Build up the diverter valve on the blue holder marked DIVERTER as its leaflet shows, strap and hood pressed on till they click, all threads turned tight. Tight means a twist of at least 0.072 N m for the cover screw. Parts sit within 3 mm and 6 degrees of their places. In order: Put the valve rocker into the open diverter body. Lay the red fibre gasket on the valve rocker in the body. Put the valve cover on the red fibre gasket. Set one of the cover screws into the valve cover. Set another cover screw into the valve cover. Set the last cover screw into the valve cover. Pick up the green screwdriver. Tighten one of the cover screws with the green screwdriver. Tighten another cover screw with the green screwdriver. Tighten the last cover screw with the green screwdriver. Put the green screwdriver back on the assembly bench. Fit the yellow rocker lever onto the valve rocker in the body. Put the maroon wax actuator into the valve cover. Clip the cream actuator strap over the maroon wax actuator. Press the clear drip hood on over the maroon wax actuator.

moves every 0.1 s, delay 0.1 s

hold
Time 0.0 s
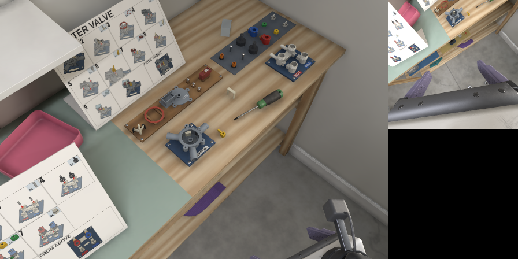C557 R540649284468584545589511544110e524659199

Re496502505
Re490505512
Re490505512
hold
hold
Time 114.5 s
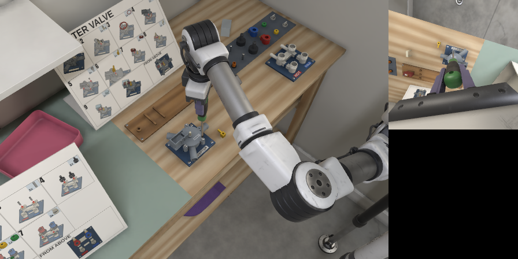C557 R507679382503600501494501400031e552640306

R500499498500441500500
R500500498500440499500e505494497
R500500499500440499500e502500497
R501500500500440500500e501503496
R502499500499441500500e503499496
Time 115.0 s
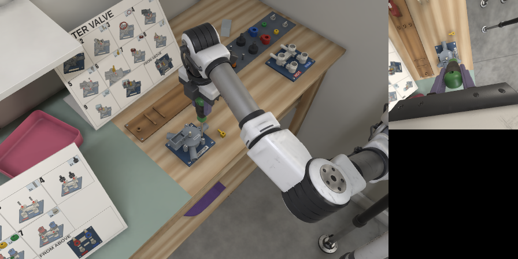C557 R507678381502600503585500448031e554636305

R502500499500440500500e502500497
R501500499500440500500e501502497
R501500500500440500500e501501498
R502500501500440500500e499503499
R502500501500440500500e500498501
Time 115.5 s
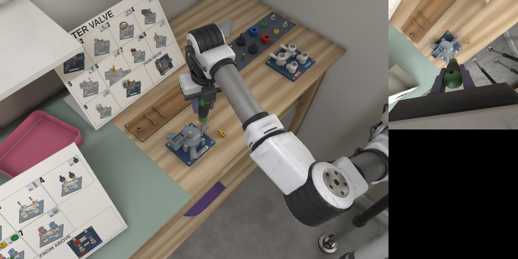C557 R508678381499600503586499551031e555637304

R501500501500440499500e499499502
R500499501500440499500e499498503
R500499502499440500500e497503503
R500499501499440500500e499498503
R500500501500440500500e498501502
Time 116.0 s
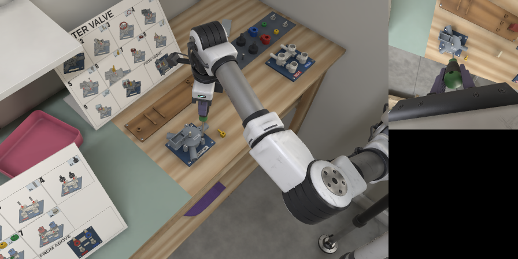C557 R509678382498600501496499600031e554637305

R500500501500440500500e499497503
R500500501499444500500e496502504
R500500501499464500500
hold
R500500500500498500500
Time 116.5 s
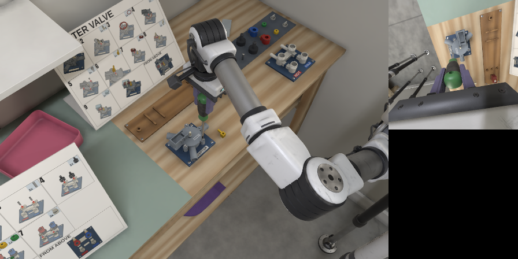C557 R509678382499600499429500570031e553637306

hold
hold
R500502500
R501504500
R501505500
R500505500500503500500
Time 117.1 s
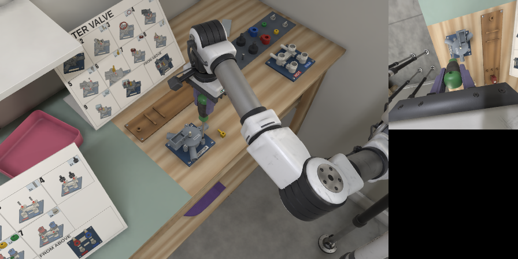C557 R509680382499600498429500570031e553637306

R500504500501524500500
R500504500501546500500
R500504499501558500500e493524496
R499504499501560500500
R499504499501561500500e499510496
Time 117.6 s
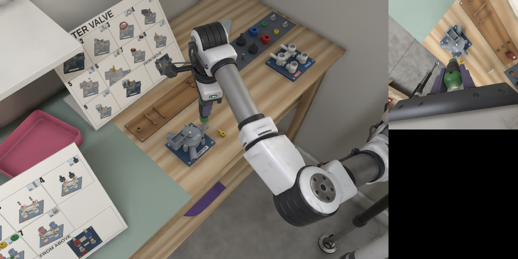C557 R509680382498600500496500600031e551645305

R499504499501561500500e500505496
R499504499501560500500e502501496
R498504499501560500500e500503498
R498504499501561501500e500503498
R498504500501561501500e500502499
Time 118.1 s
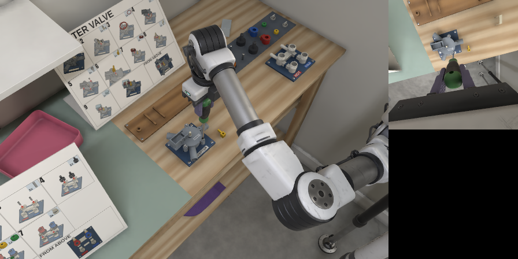C557 R509680381500600503586499551031e551645303

R497504500500561501500e498504501
R497504501500561501500e499500502
R497504501501560501500e498504501
R497504501501560501500e500499501
R497504501501561501500e498502502
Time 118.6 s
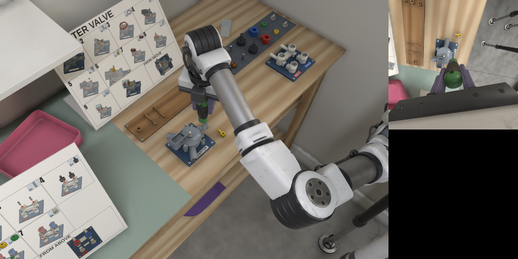C557 R508680381503600503585499448031e550645305

R498504502501561501500e499499502
R498504502501560501500e499500502
R498504502501560501500e498502502
R499504502501561501500e499499502
R499504502501561501500e498503501
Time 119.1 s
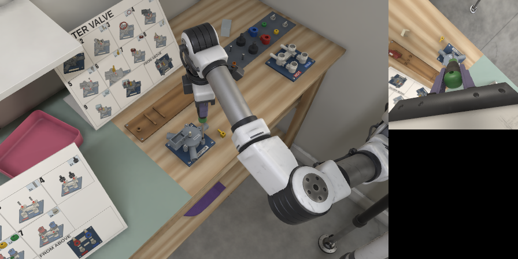C557 R508680381504600500494500400031e550644307

R499504502501561501500e496510501
R499503502501557500500
R499499502501537500500
R499495501501511501500
R499494500501479501500
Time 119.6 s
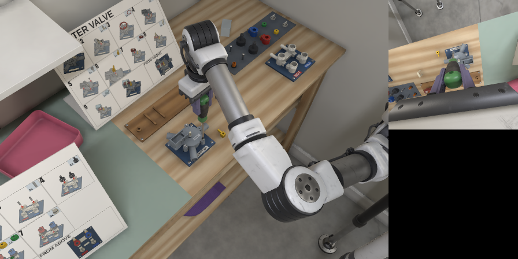C557 R507679382503600498428501431031e548648308

R500496499501454501500
R500499498500442500500
R500500499500440500500e509483496
R500500499500440500500
R500499498500441500500e507489496
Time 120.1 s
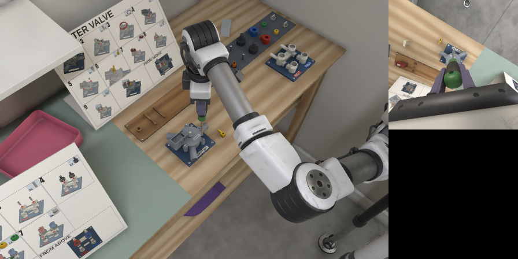C557 R507678382503600501516501401031e552640306

R500500498500441499500
R501500498500440499500
R502500499500440500500e506492497
R502499500500440500500e503499497
R501500500500440500500e500503498
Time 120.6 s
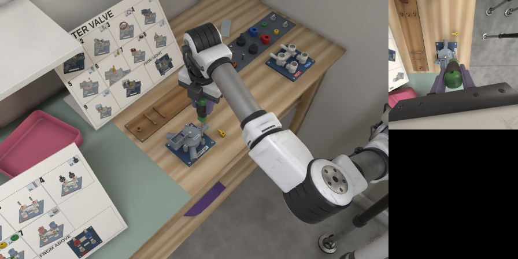C557 R508678381501600503594500467031e555636304

R501500500500440500500e501500498
R501500500500440500500e501499499
R501499500500440500500e500501499
R501499501500440499500e500500500
R502500501500440499500e498501502
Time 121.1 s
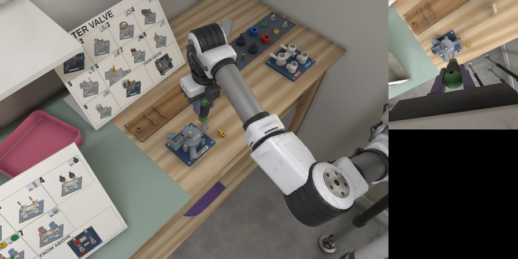C557 R508678381499600503573499568031e555637304

R501500501499440500500e499498503
R501500502499440500500e497501503
R500500502499440500500e499497504
R500500501500440500500e500496504
R499499501500440500500e497502503
